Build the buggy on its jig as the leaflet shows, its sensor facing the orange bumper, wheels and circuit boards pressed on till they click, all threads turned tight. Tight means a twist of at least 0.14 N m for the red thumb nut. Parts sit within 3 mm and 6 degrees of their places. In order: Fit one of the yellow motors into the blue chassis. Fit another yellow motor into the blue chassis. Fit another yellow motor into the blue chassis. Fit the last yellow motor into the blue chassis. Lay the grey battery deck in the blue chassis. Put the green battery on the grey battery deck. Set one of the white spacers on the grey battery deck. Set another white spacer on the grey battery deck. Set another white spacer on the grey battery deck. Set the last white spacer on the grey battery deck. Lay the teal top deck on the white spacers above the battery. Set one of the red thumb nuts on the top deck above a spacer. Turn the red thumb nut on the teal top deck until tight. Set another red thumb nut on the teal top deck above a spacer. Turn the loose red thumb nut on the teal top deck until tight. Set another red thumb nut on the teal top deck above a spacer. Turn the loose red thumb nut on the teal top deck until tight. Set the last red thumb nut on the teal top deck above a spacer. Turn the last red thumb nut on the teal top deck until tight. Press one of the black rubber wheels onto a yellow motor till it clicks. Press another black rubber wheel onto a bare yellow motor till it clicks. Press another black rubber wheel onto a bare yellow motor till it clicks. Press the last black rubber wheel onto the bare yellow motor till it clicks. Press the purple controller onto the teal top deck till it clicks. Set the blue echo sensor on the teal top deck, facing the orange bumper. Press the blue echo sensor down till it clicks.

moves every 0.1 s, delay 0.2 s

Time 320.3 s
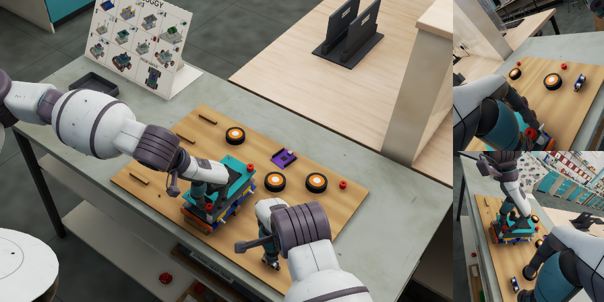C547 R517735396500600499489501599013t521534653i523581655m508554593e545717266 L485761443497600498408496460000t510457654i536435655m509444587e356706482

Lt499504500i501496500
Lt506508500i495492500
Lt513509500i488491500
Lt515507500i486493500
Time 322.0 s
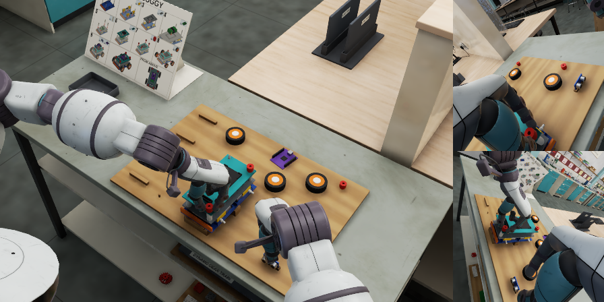C547 R517735396500600499489501599013t521534653i523581655m508554593e545717266 L485761443497600498408496460003t515461654i531431656m509444587e356706482

Lt495498500i503501500
Lt495500500i505499500
Lt496502500i503497500
L500501501t503506500i498494500
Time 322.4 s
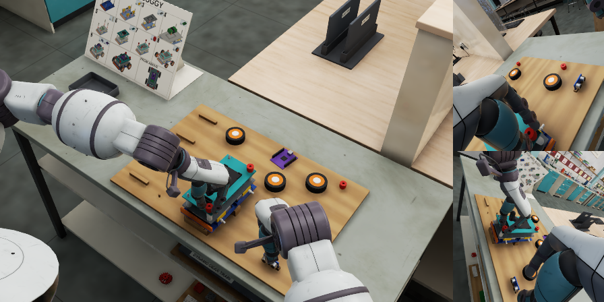C547 R517735396500600499489501599013t521534653i523581655m508554593e545717266 L485761443497600498408496460000t508457654i537435656m509444587e356706482

Lt510509500i490491500
Lt515508500i486492500
Lt513504499i489496500
Lt508497499i495503499
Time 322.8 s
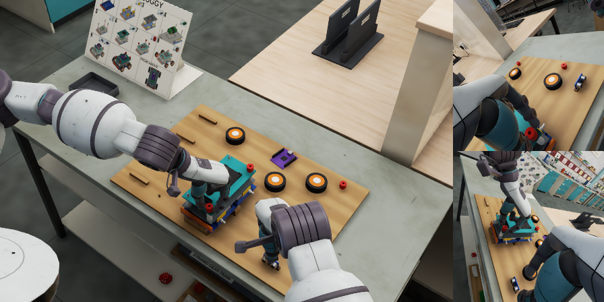C547 R517735396500600499489501599013t521534653i523581655m508554593e545717266 L485761443497600498408496460005t510462655i535429655m509444587e356706482

Lt503490498i499510498
Lt501487497i501514497
Lt498488497i502513497
hold
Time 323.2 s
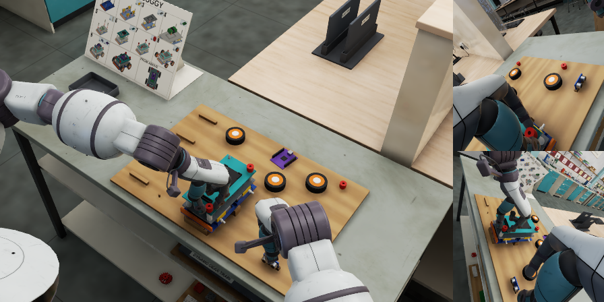C547 R517735396500600499489501599013t521534653i523581655m508554593e545717266 L485761443497600498408496460007t522464654i524427655m509444587e356706482

Lt497488497i503512496
Lt497487498i504512496
Lt497486498i505513496
Lt497485498i504513496
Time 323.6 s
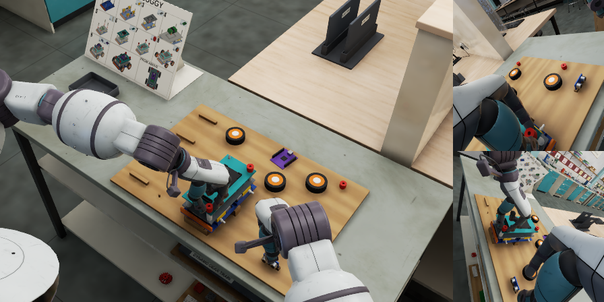C547 R517735396500600499489501599013t521534653i523581655m508554593e545717266 L485761443497600498408497460006t520463654i525429656m509444587e356706482

Lt498484498i503514497
Lt500484498
Li500514496
Lt502489499i500509497
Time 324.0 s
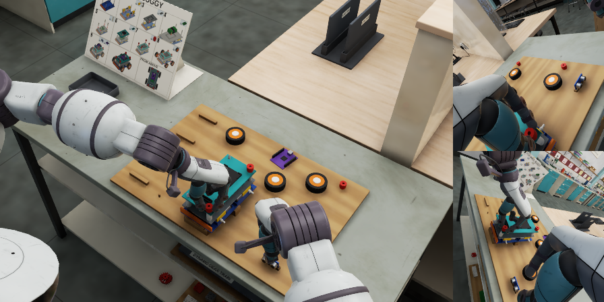C547 R517735396500600499489501599013t521534653i523581655m508554593e545717266 L485761443497600498408497460001t513460655i533432656m509444587e356706482

Lt498494499i502504498
Lt493499499i504499499
Lt494500499i503498500
Lt499504499i499494500
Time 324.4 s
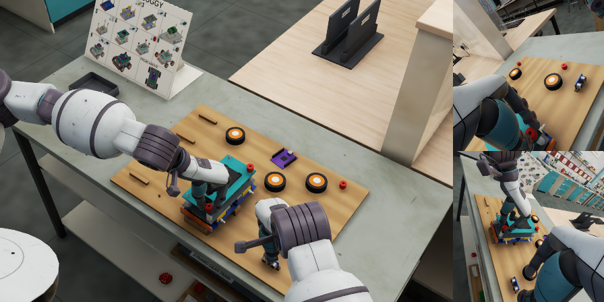C547 R517735396500600499489501599013t521534653i523581655m508554593e545717266 L485761443497600498408496460000t510458655i537435655m509444587e356706482

Lt508508499i493492500
Lt513509500i488492500
Lt501500500i500499500
Lt500498500i500499500m500500502
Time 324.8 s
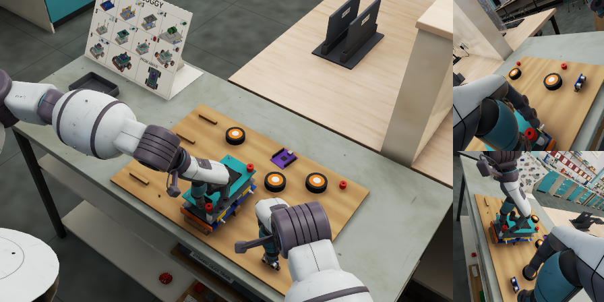C547 R517735396500600499489501599013t521534653i523581655m508554593e545717266 L485761443497600498408496460003t508461654i536430655m509444587e356706482

Lt506499499i494495499m500501506
Li491493500
hold
R500500501 Lt505499499i497499500
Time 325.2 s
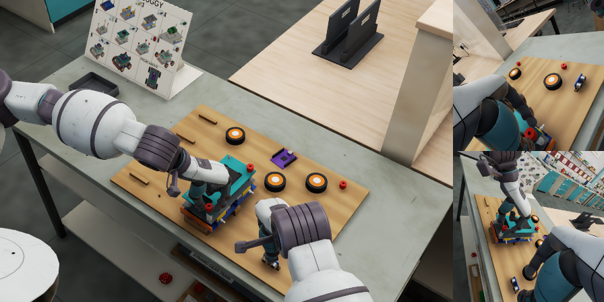C547 R517735396500600499489501599013t521534653i523581655m508554593e545717266 L485761443497600498408496460007t514463654i531425655m509445589e356706482

R501501505500499500500 Lt502500500i498499500
R501502511500498500500 Lt501501500
R502504518500497500500
R502505525500496500500 Lt499500500i500499500
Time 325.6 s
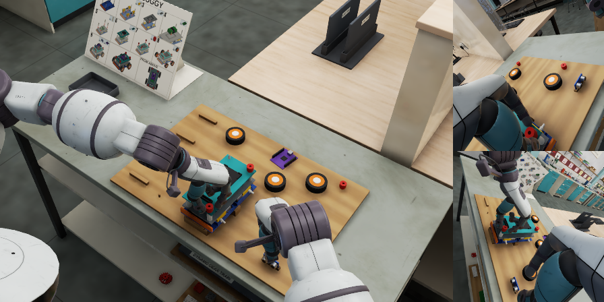C547 R517735397500600499488501599013t521534653i523581655m508554593e546717266 L485761443497600498408496461011t522464653i523420655m509445593e356706482

R503506530500495500500
R503507533500494500500
R504507534500494500500e505497532
R504507535501494500500e504497532
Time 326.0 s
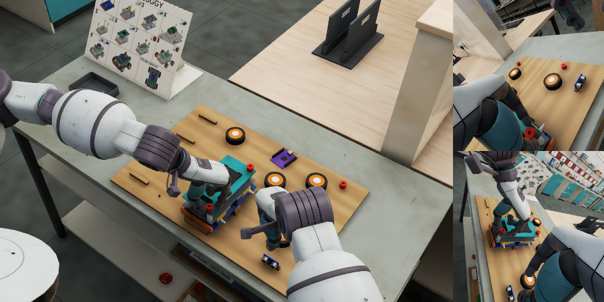C547 R518737408500600499482501598013t521534653i523581655m508554593e549716279 L485761443497600498408496460012t521465653i523419655m509445593e356706482

R503507534501494500500e503497532
R503507534501494500500e503498531
R504506534501494499500
R504507534500494499500
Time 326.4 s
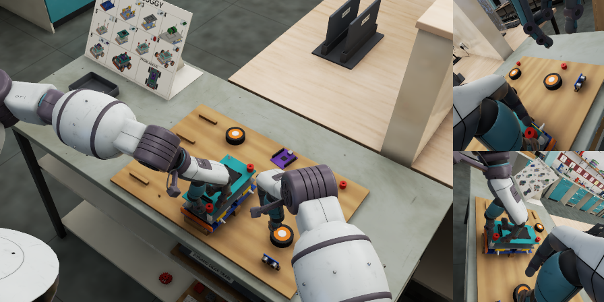C547 R519740421500600499474501596013t521534653i523581655m508554593e550715290 L485761443497600498408496460012t521465653i523419655m509445593e356706482

R503507534500494500500
R503507534500494500500
R503507534501494500500
R500508535501494500500e497502533
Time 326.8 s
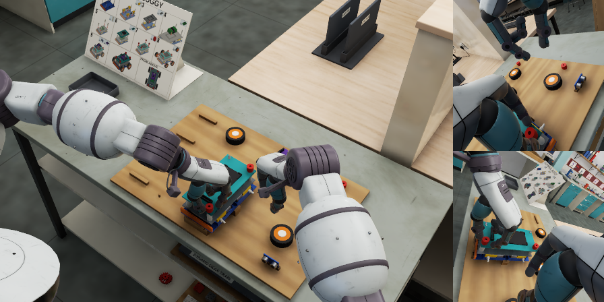C547 R521743436500600499465501594013t521534653i523581655m508554593e550716304 L485761443497600498408496460012t521465653i523419655m509445593e356707482

R493510537501494500500e495501537
R482512538501495499500e493500540
R470515539501495499500e492503539
R462518537500495499500e491505539
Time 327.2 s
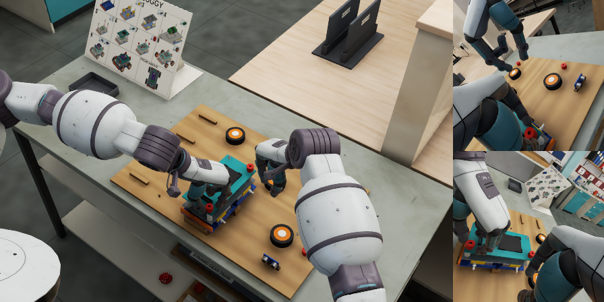C547 R520746450499600499457501590013t521534653i523581655m508554593e549717320 L485761443497600498408496461012t521465653i523419655m509445593e356707482

R461518534500495500500e490504537
R467515528501496500500e491503529
R476511519
R485510510501499500500
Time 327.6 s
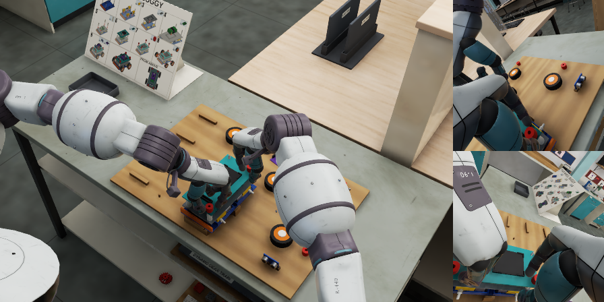C547 R506753466500600498450501587013t521534653i523581655m508554593e545718337 L485761443497600498408496460012t521465653i523419655m509445593e356706482

R494512504
R499514501
R501511500
R500507499
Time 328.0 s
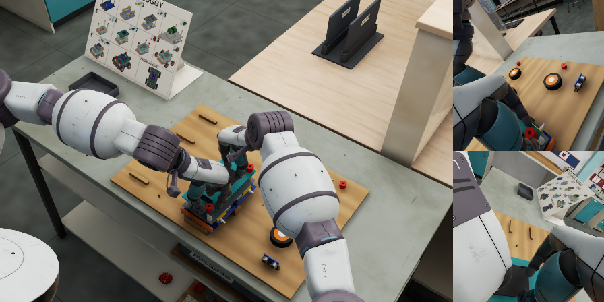C547 R499758472500600499448501585013t521534653i523581655m508554593e543720343 L485761443497600498408496461012t521465653i523419655m509445593e356706482

hold
hold
hold
hold
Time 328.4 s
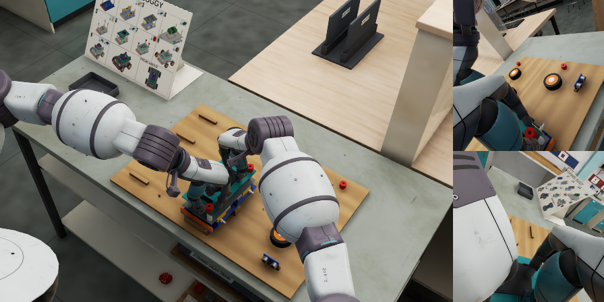C547 R499760471500600500448500585013t521534653i523581655m508554593e543721342 L485761443497600498408497461012t521465653i523419655m509445593e356706482

R500505500
R500507500
R500510500i500501499
R500511499
R500512499
R500512499i500501501
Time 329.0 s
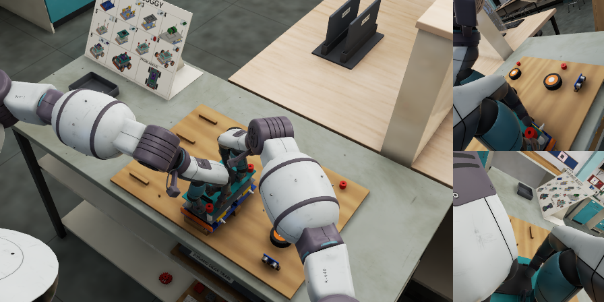C547 R499760472499600501448499586013t521534653i523581654m508554593e544722342 L485761443497600498408497460012t521465653i523419655m509445593e356706482

R500512499
hold
hold
Ri499501501 L500501501501500498500
R500514499 L499502501503500495500
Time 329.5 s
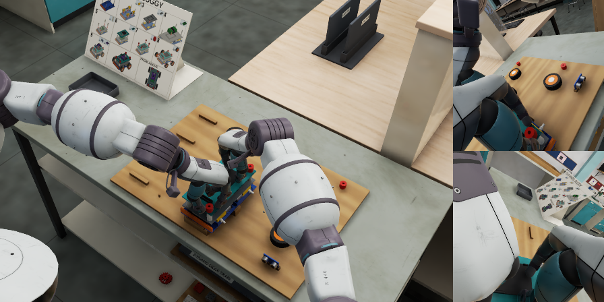C547 R499760472499600502448498586013t521534653i523581654m508554593e544722342 L485761443497600498408497461012t521465653i523419655m509445593e356706482

Ri499502502 L498502501503501494500
L498502500503501494500
hold
hold
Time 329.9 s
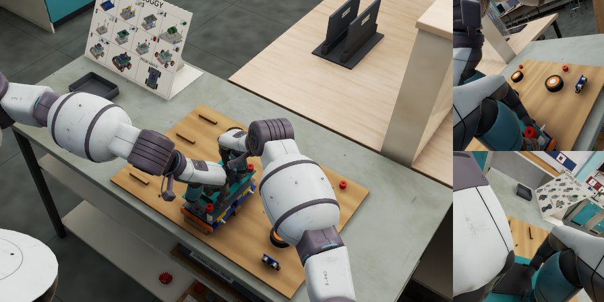C547 R499760472499600502448498586013t521534653i523580654m508554593e544723342 L485761443503600501408503461012t521465653i523419655m509445593e354708482

Ri499503501 L501501502500500500500
Lt500497500i500504500
Ri499504500 Lt500496500i501505500
Lt500496500i501506500
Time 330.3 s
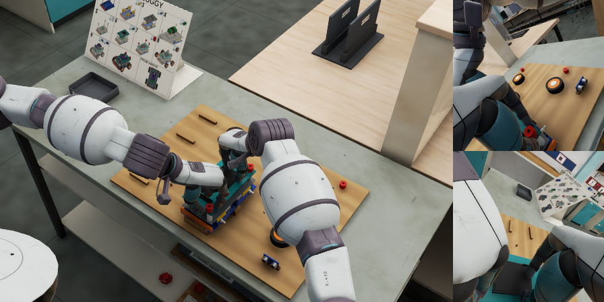C547 R499760472499600502448497586012t521534653i523580655m508554593e544723341 L484761443506600503408507461012t521465653i523419655m509445593e352709482

Lt500496500i501506500
Ri499504501 Lt500496500i500501500
L501501501t501488497i502513496m500500498
Ri499504501 Lt503475491i505526489m500501496
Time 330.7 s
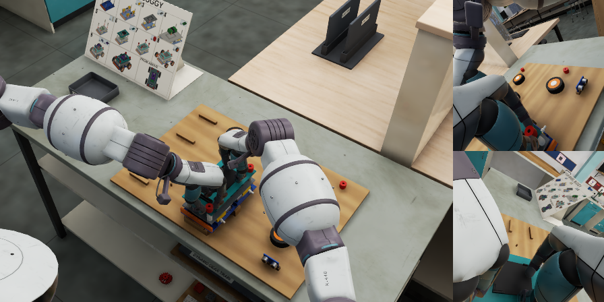C547 R499760472499600502448498586013t521534653i523581654m508554593e544723341 L484761443506600503408507461005t522461653i524425656m509445593e352709482

Lt504464484i507536482
Lm500500496
Ri499505501 Lt505465485i504536483m500500496
Lm500500496
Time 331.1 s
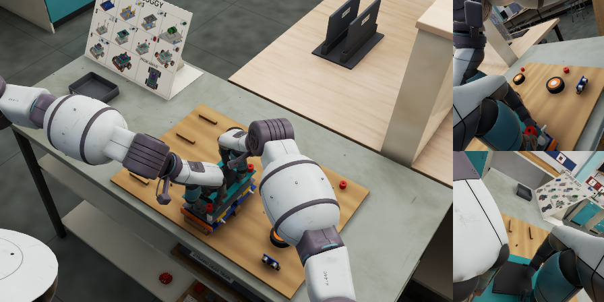C547 R499760472499600502448498586013t521534653i523581654m508554593e544723341 L484761443506600503408507461001t521458653i526427655m509446589e352709482

Lt507465485m500500496
R500514500
Ri499505502 Lm500500496
hold
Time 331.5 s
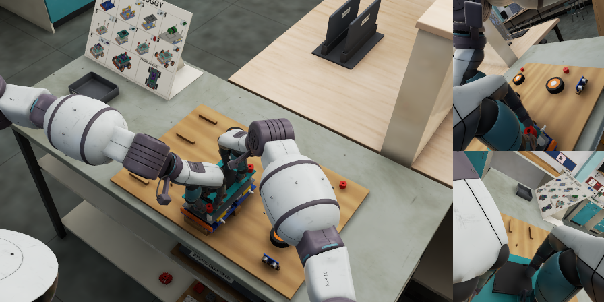C547 R499760472499600502448498586013t521534653i523581654m508554593e544723341 L484761443506600503408507461002t520458653i525427655m509446584e352709482

Lm500500497
Lm500499498
L502502503
Ri499506501
hold
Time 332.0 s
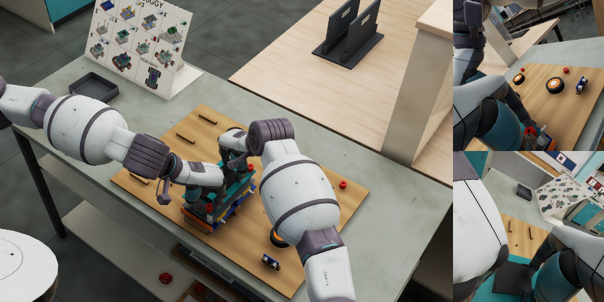C547 R499760472499600502448498586013t521534653i523581655m508554593e544723342 L484761443506600503408507461002t520458653i525427655m509445580e352709482

hold
L501502503500507500500t507464484m500499499
Ri499506501 L501502503500514500500
L501502503499517500500e489504501
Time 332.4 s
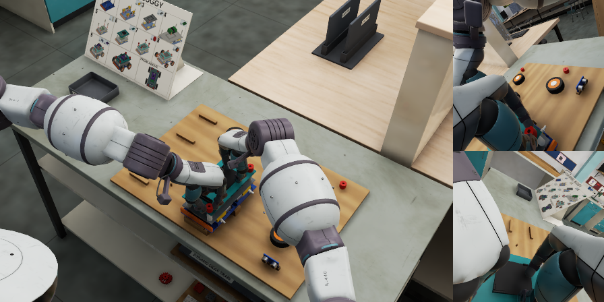C547 R499760471499600502448498586013t521534653i523581655m508554593e544723342 L485761443506600503408507462002t520459653i525427655m509445579e352709482

L502502503499517500500
L502502503500517500500
L502502503500517500500
L502502503499517500500
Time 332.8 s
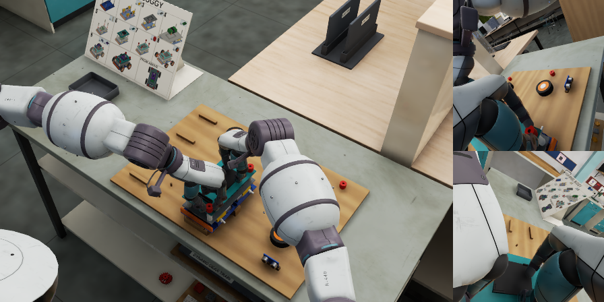C547 R499760472499600502448498586013t521534653i523581655m508554593e544723342 L485761443506600502401507485003t522459653i525427655m509444579e349710483

L502502503499517500500
L502502503499517500500e500508501
L502502502499517500500
L502502502499518500500
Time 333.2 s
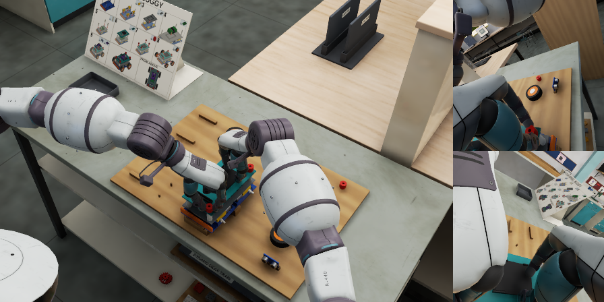C547 R499760472499600502448498586013t521534653i523581655m508554593e544723342 L485761443507600500401507509003t524459653i525427655m509444579e347714484

Ri499507501 L502502502499518500500
R500515500 L502502502499517500500
L502502502500517500500e508510501
Ri499507502 L502502502500518500500
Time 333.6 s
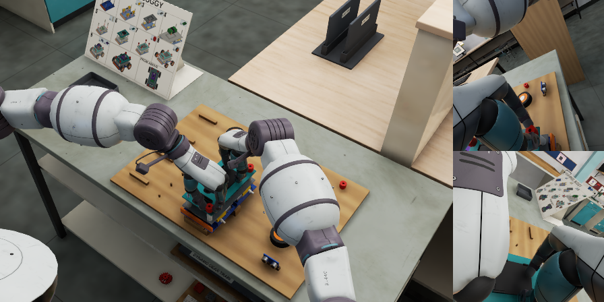C547 R499760472499600502448498586013t521534653i523581654m508554593e544723341 L485761443507600498406507533003t525459653i524427655m509444579e348718484

L503502502499517500500
L502502502499511500500t500464484
hold
Lt498465484i507536482
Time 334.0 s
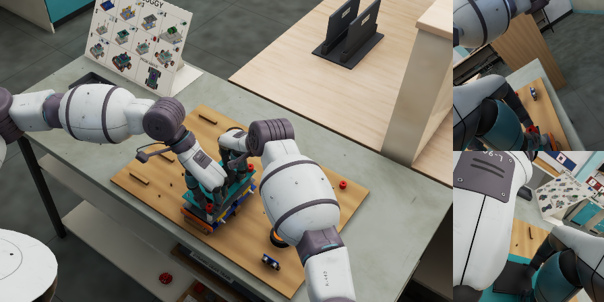C547 R499760471499600502448498586013t521534653i523581655m508554593e544723341 L485761444507600497416507553003t527459653i524427655m509444579e352723485

hold
hold
L502502502500505501500
L502502502500511501500
L502502502500513500500t497465485e511506500
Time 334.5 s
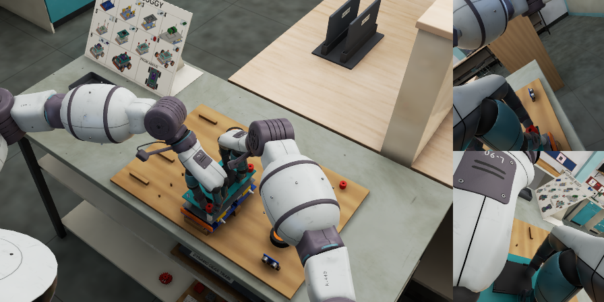C547 R499760471499600502448498586013t521534653i523581655m508554593e544723341 L485761443506600496416507554003t527459653i524427655m509444579e352724485

L502502502499513500500
L502502501500514500500
L503502502500513500500
L502502502500509501500
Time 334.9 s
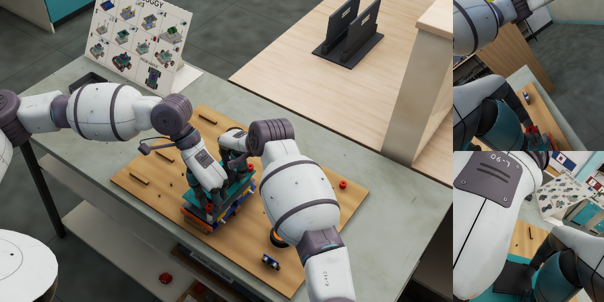C547 R499760471499600502448498586013t521534653i523581655m508554593e544723341 L485761443506600496426507567003t527459653i524426655m509444579e356726485

Lt495465485i507537482
hold
hold
hold
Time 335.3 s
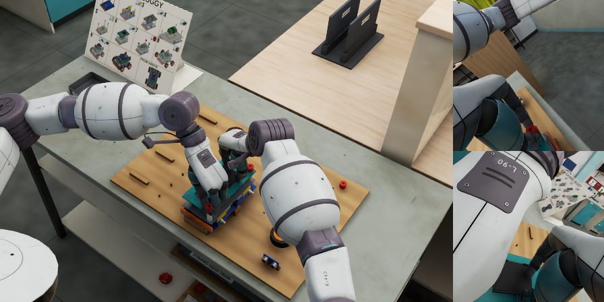C547 R499760471499600502448498586013t521534653i523581655m508554593e544723341 L486761443505600495435507575003t527459653i524427655m509444579e360728484

Lt497481494i504520493
Lt501500500i500501500
Lt500501500i499500500
Li499500500
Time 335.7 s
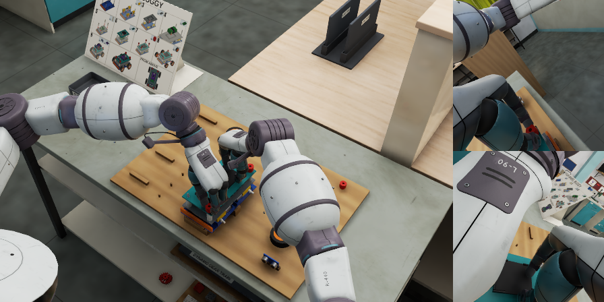C547 R499760471499600502448498586013t521534653i523581655m508554593e544723341 L486761443505600495434507575005t527460653i525426655m509444579e360728484

Lt499500499i500500499
Lt499500499i500499499
Lt499504499i500495499m500500501
Ri499507501 Lt496506500i499493499m500499504
Lt495506501i499495500m500502508
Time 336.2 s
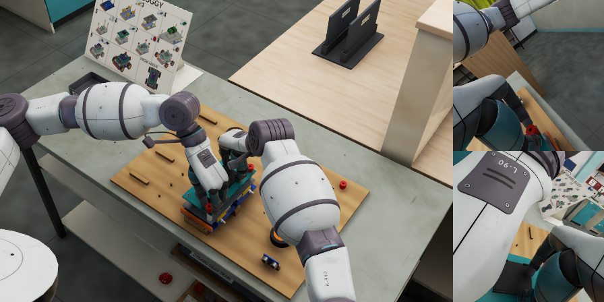C547 R499760471499600502448498586013t521534653i523581655m508554593e544723341 L486761443504600495435506576007t527462653i524424655m509444579e360728484

Lt495502501m500502510
Lt496500501i500500501m500501506
L501502502t496500500i500501500m500499504
Lt495500500m500500503
